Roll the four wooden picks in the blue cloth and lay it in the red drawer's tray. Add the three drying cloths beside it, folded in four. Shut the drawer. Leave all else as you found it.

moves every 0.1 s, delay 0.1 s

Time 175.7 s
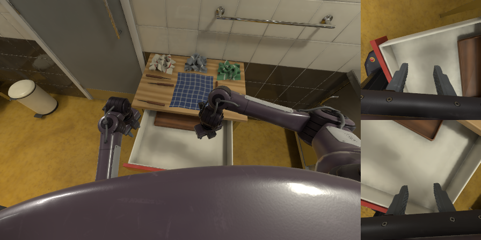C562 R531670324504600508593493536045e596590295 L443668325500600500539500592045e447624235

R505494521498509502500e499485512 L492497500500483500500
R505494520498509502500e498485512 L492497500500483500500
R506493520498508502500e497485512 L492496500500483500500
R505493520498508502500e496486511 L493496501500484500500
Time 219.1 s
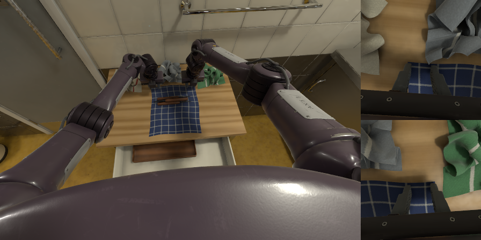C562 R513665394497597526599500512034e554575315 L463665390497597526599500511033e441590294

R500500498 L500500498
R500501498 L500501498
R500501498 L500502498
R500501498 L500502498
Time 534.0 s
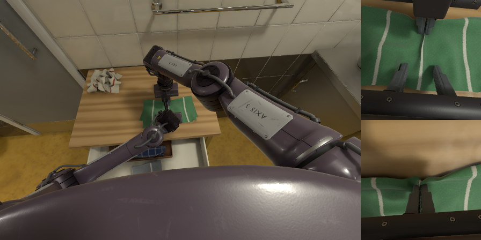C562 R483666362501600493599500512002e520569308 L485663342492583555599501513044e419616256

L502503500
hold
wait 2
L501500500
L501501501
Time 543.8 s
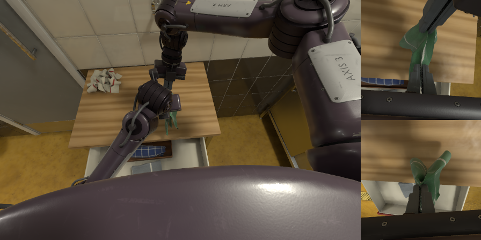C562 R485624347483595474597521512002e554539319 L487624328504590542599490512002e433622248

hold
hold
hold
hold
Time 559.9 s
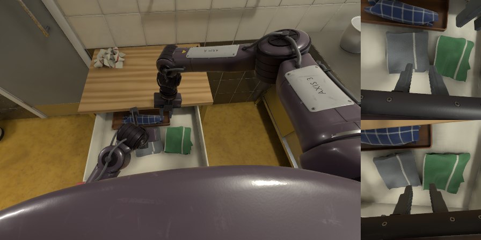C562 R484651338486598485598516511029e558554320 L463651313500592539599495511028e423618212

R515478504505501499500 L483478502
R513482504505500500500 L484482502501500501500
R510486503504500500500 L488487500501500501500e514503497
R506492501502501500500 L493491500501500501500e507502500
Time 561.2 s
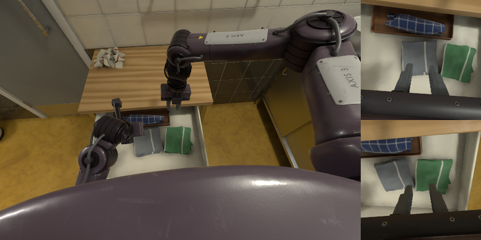C562 R491641341487599495598514512029e566548320 L454641314499591541599497511028e431619208

hold
hold
B501502500
B505508500
R500500499 B511516500
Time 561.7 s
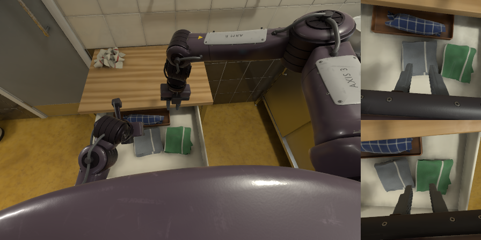C562 R491641341486599495598514512029e565549320 L454641314498591541599497511028e429620209

B518525500
B523534499
B527541499
B531546500
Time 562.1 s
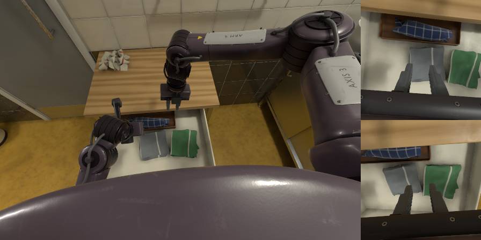C562 R490641341486599495598514512029e562549321 L453641314498591541599497511028e428620210

B534550500
B535552499
B536553499
B536553499
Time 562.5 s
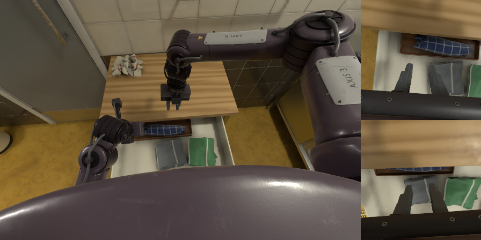C562 R491641341486599495598514512029e563549322 L454641314499591541599497511028e427620210

B534550499
B531546499
B528541500
B523534500
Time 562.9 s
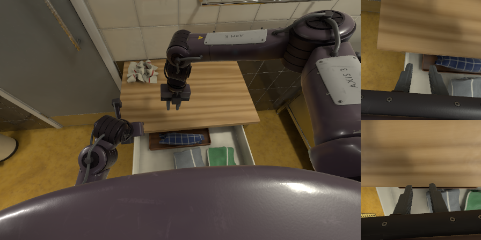C562 R491641340487599495598514512029e565548321 L454641313499591541599496511028e429619209

B518526500
B512518499
B506509500
hold
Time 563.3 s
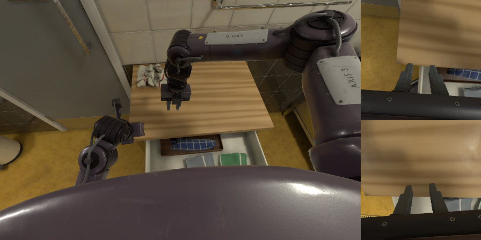C562 R492641340487599495598514512029e568548319 L455641313499591541599497511028e431619208

hold
hold
hold
hold
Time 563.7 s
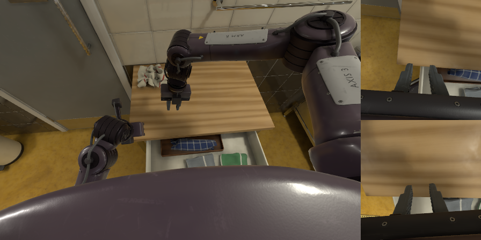C562 R491641341486599495598514512029e565549320 L454641314499591541599497511028e430620209

hold
hold
hold
hold
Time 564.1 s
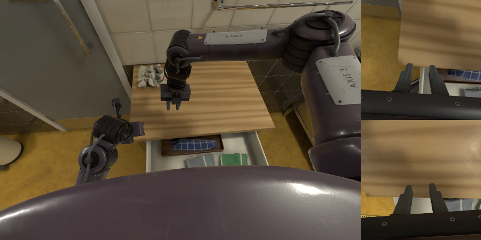C562 R491641340487599495598514512029e566549320 L454641314499591541599497511028e431619208

L500500500
R500500503501500500500 L499500505
R499501507503500500500 L497500512
R499502511505500499500 L495501519
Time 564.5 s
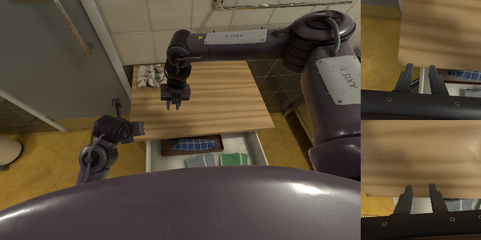C562 R491641342487599496598514512029e566549320 L454641315499591541599497511028e433621211

R499503515506501499500 L494503524501500501500
R499503518507501500500 L493503529
R498503520508501499500 L492503532
R498503520509501499500 L492503533
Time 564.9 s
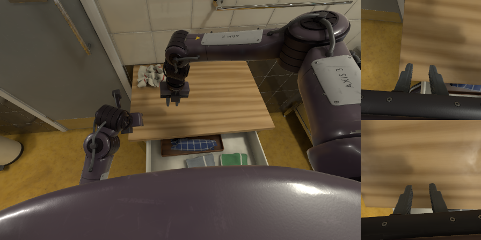C562 R490643349488599506599512512029e563549320 L450643327498591541599497511028e438624222

R498503520509501499500 L491502533501499501500
R499502520508500499500 L491502533
R498502520508500499500e491499501 L491503533501500501500
R498503520508501499500e490499501 L492503533501500501500
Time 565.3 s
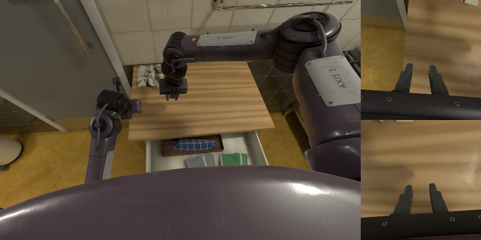C562 R489645358489598518599509513029e560549320 L446644342497591542599498511028e440624236

R499502521509501499500 L492502532
R498502520509501500500 L491502532501500501500
R498503520508501500500 L491503532
R499502518507501499500e494512500 L492502530e499497517
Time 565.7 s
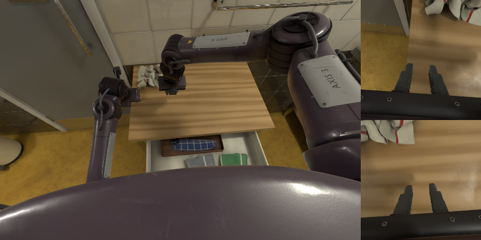C562 R488646368490595531599506512029e557550320 L442646357496590542599499511028e440622249

R499502515507500499500 L494502527501500501500e497493525
R500501511506500499500 L496501520e495493522
R499500509504500500500 L496500514501500500500
R500500504502500500500 L498500506
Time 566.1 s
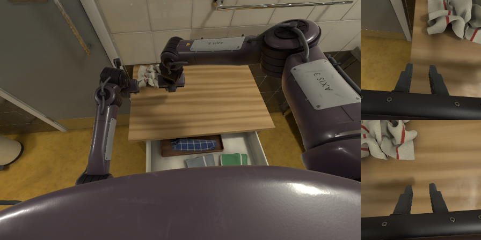C562 R487647375492592539599504512029e555553320 L439647368495590543599500511028e439620257

hold
hold
hold
L500499499
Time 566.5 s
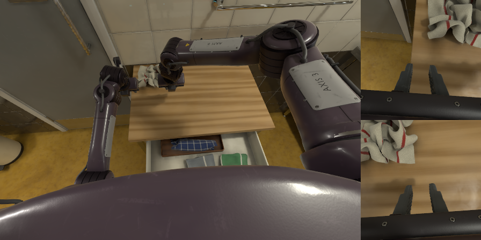C562 R487647375492591540599503512029e555553320 L439647370495590544599500511028e439620257

R500499499e501509499
Re505519498 Le499499503
Re507527497
Re506528496
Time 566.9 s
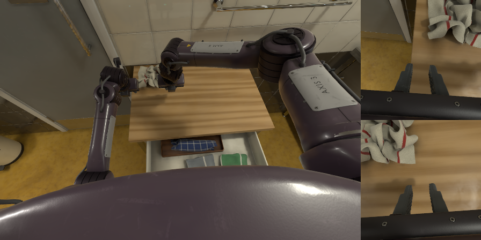C562 R487648376492591540599504512029e558560319 L439648369495590543599500511028e439620257

Re503526495
Re503529493
Re501528492
Re499525492
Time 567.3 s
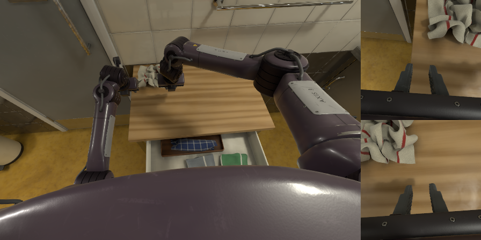C562 R487647375492591540599504512029e560572316 L439647370495590544599500511028e439620257

Re498526491
Re497527489
Re495525488
Re494524488
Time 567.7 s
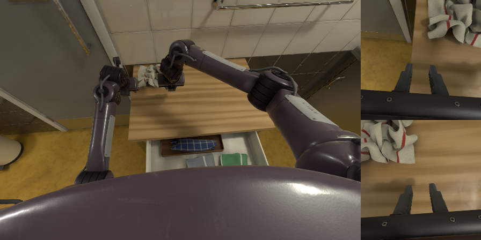C562 R487647375492591540599504512029e560584311 L439647370495590544599500511028e439620257

Re493524487
Re492522486
Re492521486
Re491520485
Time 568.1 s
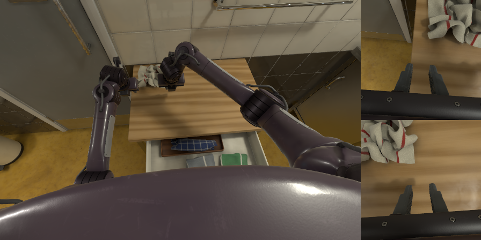C562 R487647375492591540599504512029e557594305 L439647370495590544599500511028e439620257

Re491519485
Re491517485
R499500500e493512489
R499502503e496502498
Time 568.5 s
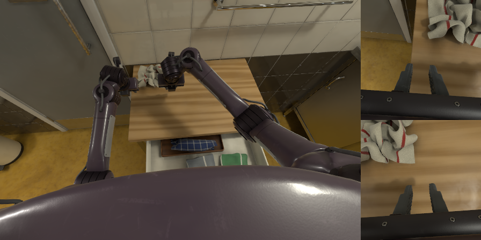C562 R487647376492591540599504512029e553602298 L439647370495590544599500511028e439620257

R497504507
R496506511
R495508514500500499500
R494509516
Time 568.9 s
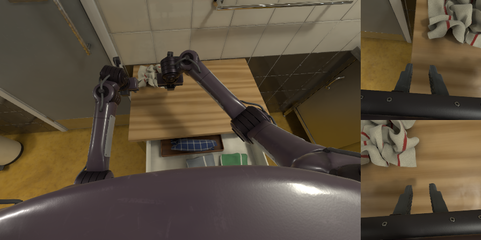C562 R485650380492591540599503512029e551599301 L439647370495590544599500511028e439620257

R493510516501500499500
R493510516501500499500
R494510516
R494511516500501499500
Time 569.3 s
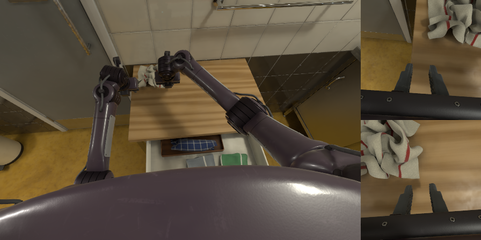C562 R482655388494591540599501512029e545593305 L439647370495590544599500511028e439620257

R495513514
R497513510
R499512506
R500510504
